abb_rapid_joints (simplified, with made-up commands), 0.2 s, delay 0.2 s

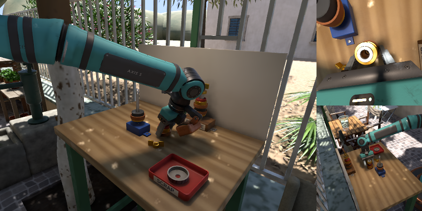R joints 3 8 101 23 82 60, 687 54 19, -16 39 -91, 93 37 0, 58. Camera 369 -516 366, 42 84 -35, 90 -45 2
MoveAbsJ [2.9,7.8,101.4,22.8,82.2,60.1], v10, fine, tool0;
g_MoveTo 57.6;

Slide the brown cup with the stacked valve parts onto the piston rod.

MoveAbsJ [2.7,5.8,95.0,22.7,89.9,63.5], v300, fine, tool0;
g_MoveTo 47.2;
